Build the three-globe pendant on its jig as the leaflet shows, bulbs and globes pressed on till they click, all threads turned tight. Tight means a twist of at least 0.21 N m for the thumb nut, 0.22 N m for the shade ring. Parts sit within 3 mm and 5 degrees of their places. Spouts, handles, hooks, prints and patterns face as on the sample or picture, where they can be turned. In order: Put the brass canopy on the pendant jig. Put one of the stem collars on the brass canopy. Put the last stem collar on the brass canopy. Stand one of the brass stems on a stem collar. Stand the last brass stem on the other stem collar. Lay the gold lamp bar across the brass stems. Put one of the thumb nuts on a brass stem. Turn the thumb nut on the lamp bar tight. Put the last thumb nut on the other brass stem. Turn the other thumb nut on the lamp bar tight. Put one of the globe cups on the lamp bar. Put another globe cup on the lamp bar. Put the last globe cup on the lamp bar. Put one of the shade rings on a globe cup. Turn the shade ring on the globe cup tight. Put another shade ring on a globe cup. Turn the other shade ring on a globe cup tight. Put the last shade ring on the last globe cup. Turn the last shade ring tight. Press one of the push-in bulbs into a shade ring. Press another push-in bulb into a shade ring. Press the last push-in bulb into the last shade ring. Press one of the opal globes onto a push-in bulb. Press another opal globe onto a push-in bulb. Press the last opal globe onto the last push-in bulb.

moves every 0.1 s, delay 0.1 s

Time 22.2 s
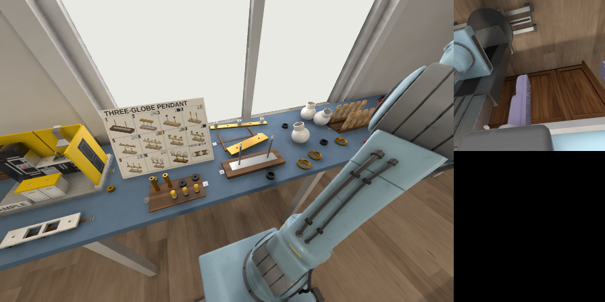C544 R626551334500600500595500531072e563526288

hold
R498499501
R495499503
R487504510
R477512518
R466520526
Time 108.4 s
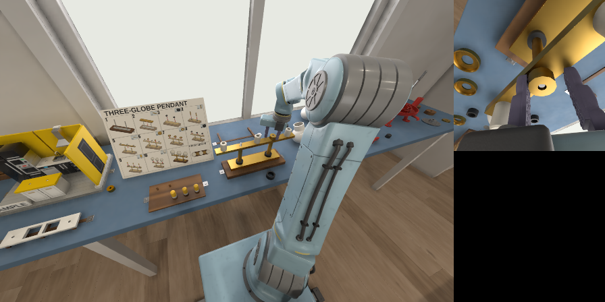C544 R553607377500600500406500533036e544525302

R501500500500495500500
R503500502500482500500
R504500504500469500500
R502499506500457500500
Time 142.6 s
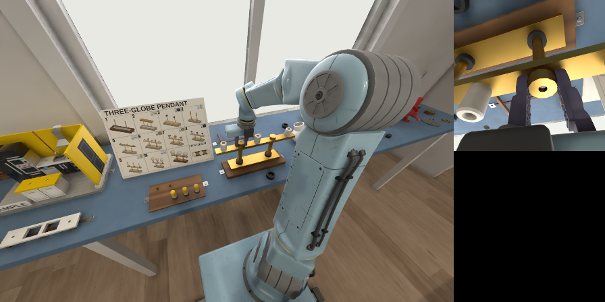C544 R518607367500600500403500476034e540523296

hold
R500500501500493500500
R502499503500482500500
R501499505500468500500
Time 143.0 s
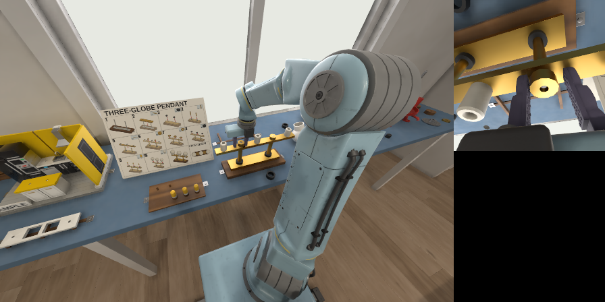C544 R518607367500600500405500469036e541523296

R498499506500455500500
R494499506500447500500e511504511
R493500505500445500500e513504511
R493501504500445500500e511505510
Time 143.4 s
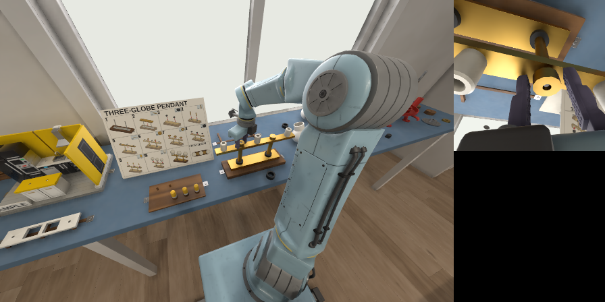C544 R517607370500600500446500416036e545525300

R491500502500443500500e510505509
R492499500500443500500e511504507
R492500498500442500500e512504507
R492500496500442500500e513504506
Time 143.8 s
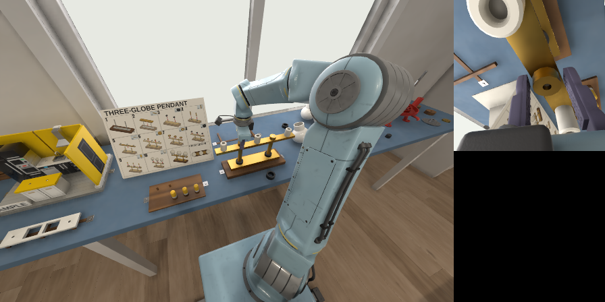C544 R514607370499600500528500404036e550527303

R493500495501442500500e514505505
R495500494501442500500e515505504
R496501492500443499500e516506505
R498500491500442499500e519507505
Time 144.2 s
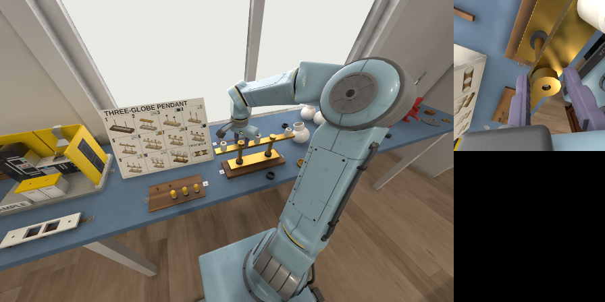C544 R511607368500600500592500460036e556529305

R500500491500442500500e521508505
R502500492500442500500e522509506
R503500493500443500500e523510507
R504500493500445500500e524512507
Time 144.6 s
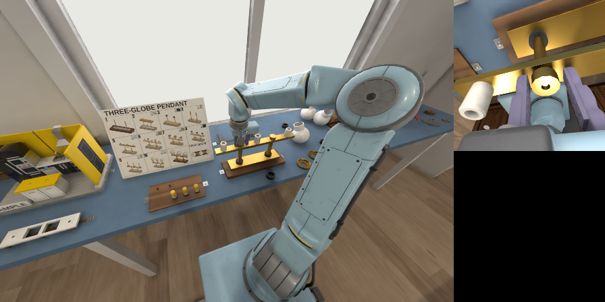C544 R511607364500600500589500545036e566533308

R506500494500447500500e523513508
R507501496500447500500e522513508
R507500498500448500500e520514508
R507500499500449500500e519514508
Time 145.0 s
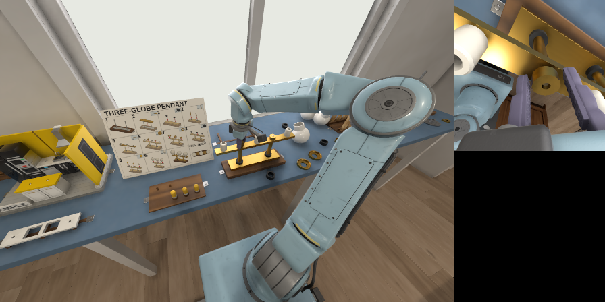C544 R514607362500600499529501596036e575539312

R507500500500450500500e518514508
R507500501500450500500e516514509
R506500503500454500500e513513508
R504500504500462500500e509510507
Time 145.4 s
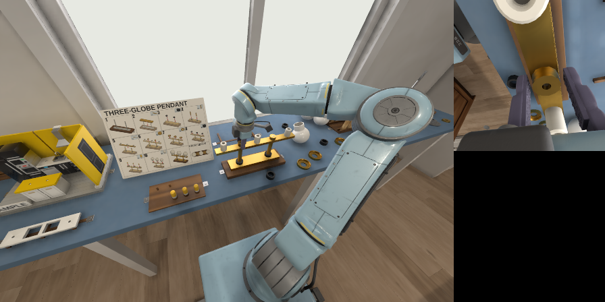C544 R516607362500600499457501590036e582545315

R502501504500474500500
R499500503500488500500
R499500502500497500472
R499500501
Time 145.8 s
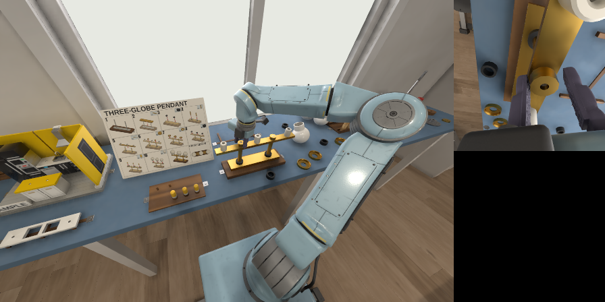C544 R517607364500600499430501572036e583546317

hold
hold
hold
hold
